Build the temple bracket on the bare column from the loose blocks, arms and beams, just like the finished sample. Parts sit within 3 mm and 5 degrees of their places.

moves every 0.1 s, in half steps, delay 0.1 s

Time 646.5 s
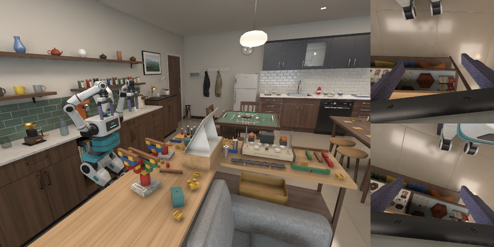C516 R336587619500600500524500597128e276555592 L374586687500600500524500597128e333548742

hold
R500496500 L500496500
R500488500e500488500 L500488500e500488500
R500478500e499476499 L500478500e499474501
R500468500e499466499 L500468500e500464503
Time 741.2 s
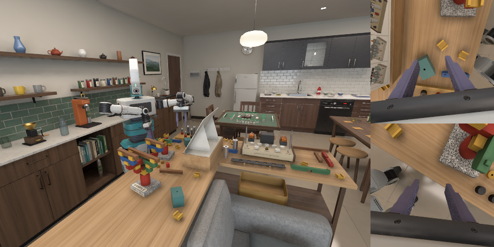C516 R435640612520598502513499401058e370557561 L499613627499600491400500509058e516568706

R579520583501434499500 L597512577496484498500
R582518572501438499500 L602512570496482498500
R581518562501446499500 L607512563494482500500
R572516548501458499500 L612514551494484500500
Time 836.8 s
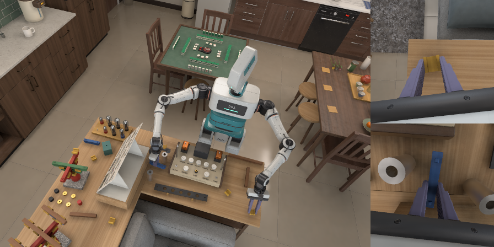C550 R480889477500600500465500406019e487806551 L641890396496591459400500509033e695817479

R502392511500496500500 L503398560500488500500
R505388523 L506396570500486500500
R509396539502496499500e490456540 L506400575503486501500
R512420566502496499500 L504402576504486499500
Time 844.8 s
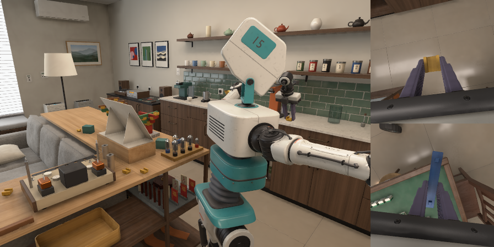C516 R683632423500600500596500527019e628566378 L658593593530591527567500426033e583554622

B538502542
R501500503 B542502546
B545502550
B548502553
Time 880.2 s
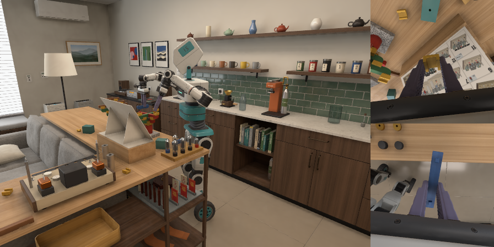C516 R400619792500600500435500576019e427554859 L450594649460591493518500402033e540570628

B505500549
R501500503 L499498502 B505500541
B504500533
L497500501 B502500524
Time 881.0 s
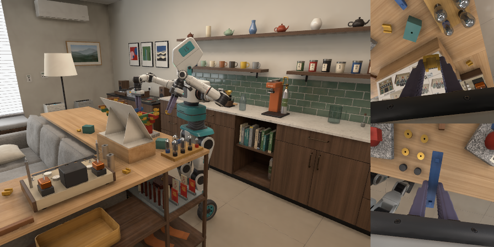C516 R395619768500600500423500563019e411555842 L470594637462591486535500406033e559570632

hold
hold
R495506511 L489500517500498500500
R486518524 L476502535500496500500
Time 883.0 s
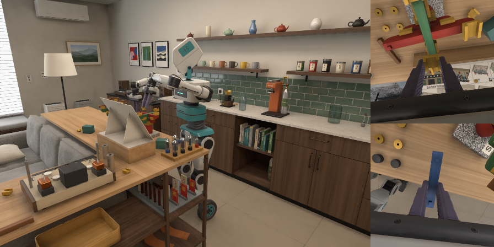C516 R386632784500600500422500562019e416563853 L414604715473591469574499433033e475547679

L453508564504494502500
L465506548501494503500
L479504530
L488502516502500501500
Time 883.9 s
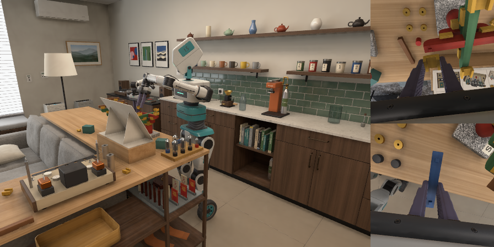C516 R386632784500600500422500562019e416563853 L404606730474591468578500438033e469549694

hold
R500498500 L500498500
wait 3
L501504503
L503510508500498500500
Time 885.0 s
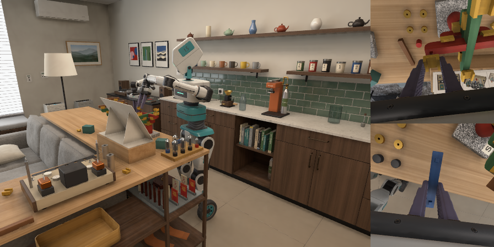C516 R386632784500600500422500562019e416563853 L404608731475591468579500438033e469550695

L501508503
L502506501
L500510500
L501512498
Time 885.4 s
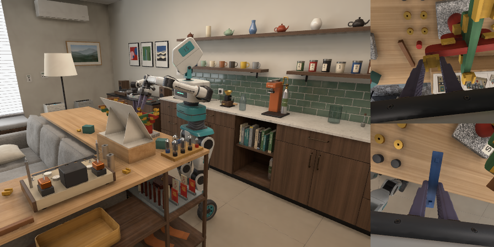C516 R386632784500600500422500562019e416563853 L405610732475591468579500438033e469551695

L500512500
L500508500
L500504500
hold
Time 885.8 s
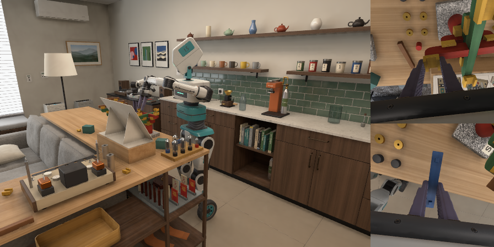C516 R386632784500600500422500562019e416563853 L405612731475591468579500438033e468552694

hold
L500500500500500500513
hold
hold
hold
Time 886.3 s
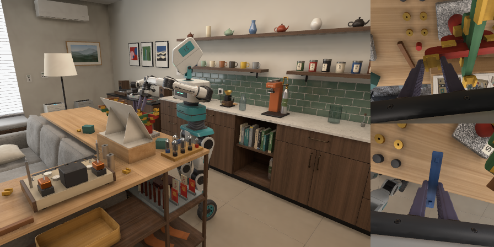C516 R386632784500600500422500562019e416563853 L404612731475591468579500438046e468552694

L500498500
L500484500
L502466501
L504442496501500498500
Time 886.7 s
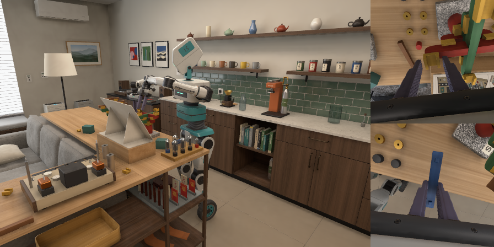C516 R386632784500600500422500562019e416563853 L405609731475591468579500438046e469550695

L510424485501500498497
L528424456504500497500e529448459
L550436426504502496500e545448422
L564458407508502493500e552468399
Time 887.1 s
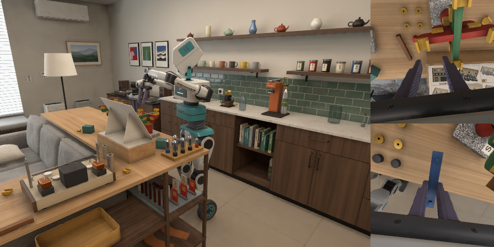C516 R386632784500600500422500562019e416563853 L411593722476592470578500437043e475540685

L569480398509500491500e564474393
L576494397506500492500e572482395
L582500402506500492500e575500399
L590502408509500491500e579512403
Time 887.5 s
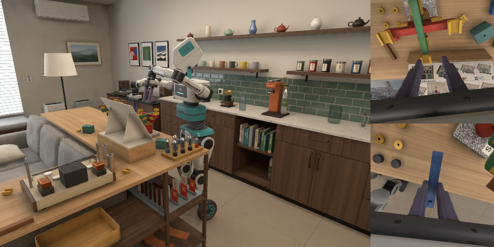C516 R386632784500600500422500562019e416563853 L427590700480595476578501437043e491537662

L597504416510500489500e586518411
L607504428510500489500e592520423
L613504438507500490500
L618504447507500490500
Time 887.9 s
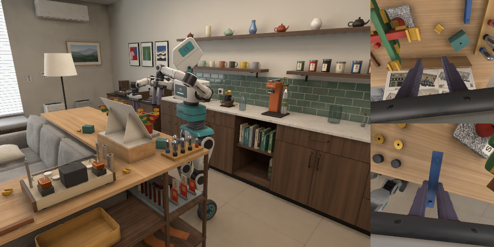C516 R386632784500600500422500562019e416563853 L450590684485597483577501436043e512541643

L621510455510502489500
L620528461510502489500
L611552466508500488500
L589580473508500488500e590554476
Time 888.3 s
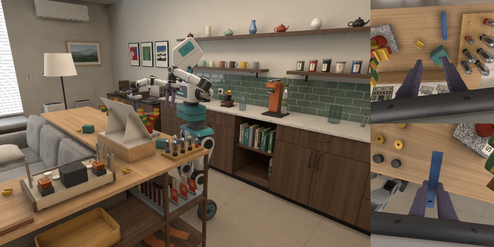C516 R386632784500600500422500562019e416563853 L473594676489599489576501435043e530548635

L564604483507500490500e576556482
L538620490507502490500e549558486
L520624496508502493500e526552493
L509618500505500494500e512546495
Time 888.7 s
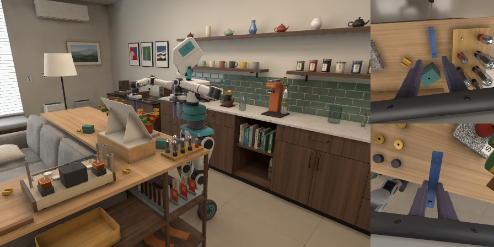C516 R386632784500600500422500562019e416563853 L485622672497600496576500435043e548563631

L504606502504500496500e500546496
L501586503504500496500
L502566501504500497500
L502544501
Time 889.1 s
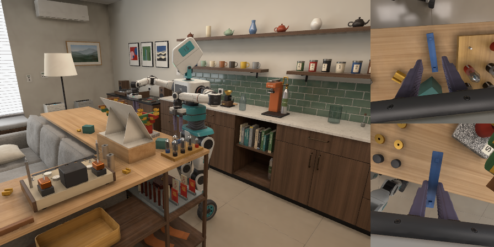C516 R386632784500600500422500562019e416563853 L486642673500600500576499435043e547571630

L500524500
L500510500
hold
hold
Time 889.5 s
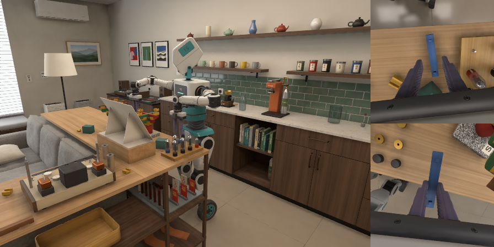C516 R386632784500600500422500562019e416563853 L486645673500600500576500435043e547573630

L499512497
L497526496
L499542497502502501500
L497552496
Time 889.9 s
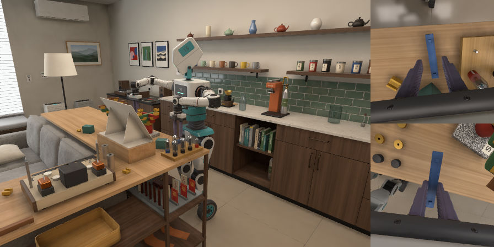C516 R386632784500600500422500562019e416563853 L486651672500600500575500434043e547575630

L499550497
L500538500
L500524500500500500500
L500514500
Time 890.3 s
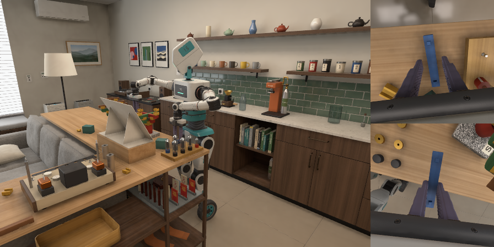C516 R386632784500600500422500562019e416563853 L486659672500600500575500434043e547578630

hold
hold
L500500500500500500465
hold
hold
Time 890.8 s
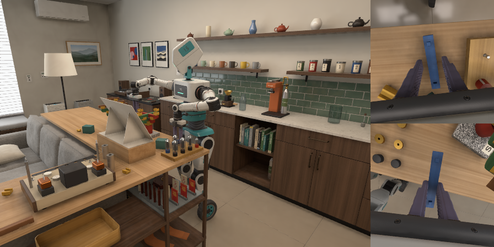C516 R386632784500600500422500562019e416563853 L486660672500600500575500434042e546578630

hold
hold
hold
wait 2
R507488486 L500484500
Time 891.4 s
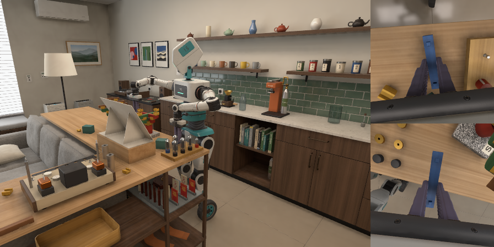C516 R386632784500600500422500562019e416563853 L486660672500600500575500434019e546578630

R513476469 L497466501
R520460452 L489444508e487474498
R527448437 L476428517500498500500
R530440426e481456439 L455416531500496500500
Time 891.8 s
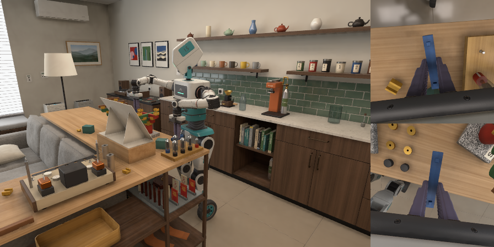C516 R390623774500600500422500562019e412558845 L483648674499600500576501435019e544573630

R534436418 L438412543501496498500
R535434417 L430414548501496498500
R535434415 L429422549500496500500
R537432416 L438434545
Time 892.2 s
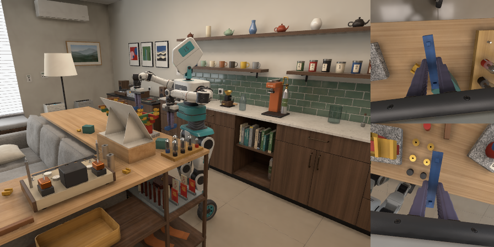C516 R398609755500600500422500562019e409548829 L468629684501600500578500437019e522565633

R537438416 L449446535502498501500e441464524
R535452419 L463462524
R531468428 L476476517
R519500453 L488488507
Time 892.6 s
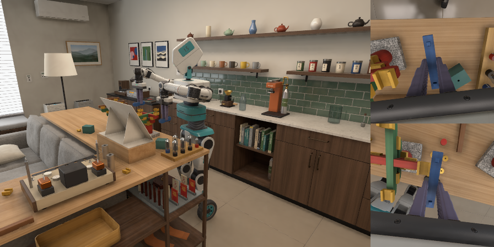C516 R406598738500600501422500562019e410541812 L459620690500600501578500438019e512559637

R509524478
R504524493 L499500502
R501512498
hold
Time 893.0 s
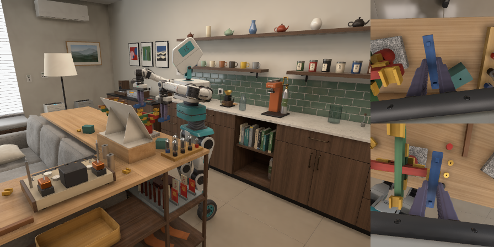C516 R407602734500600500422500562019e409542809 L459620691500600501578500438019e512559637

R500502500
hold
hold
R500510500
R502518501
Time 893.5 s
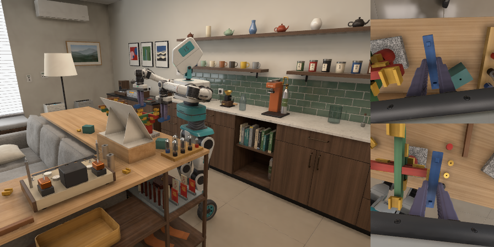C516 R407603734500600500422500562019e409543809 L459620691500600501578500438019e512559637

R502518501
R499514502
R497512501
R500512500
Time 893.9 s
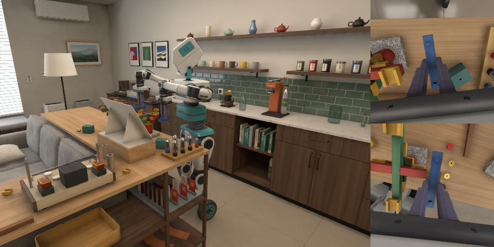C516 R407606735500600500422500562019e408544810 L459620691500600501578500438019e512559637

R500510500
R500510500e502496501
hold
hold
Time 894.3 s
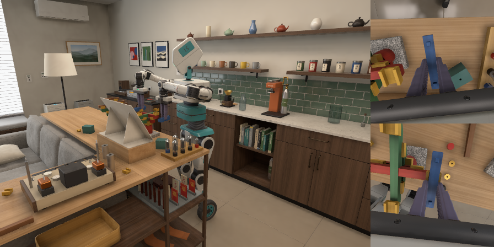C516 R407608735500600500422500562019e408544810 L459620691500600501578500438019e512559637

hold
R500500500
R500500500500502500513
hold
R500500500500500500500
hold
